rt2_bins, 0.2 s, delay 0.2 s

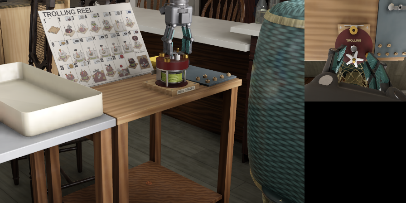R 568 -98 146, 1 0 -100, -38 -93 0, 61. Camera -363 1101 473, 62 -71 -33, -75 -66 1

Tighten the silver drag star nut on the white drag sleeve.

0 127 130 128 128 129 218 116
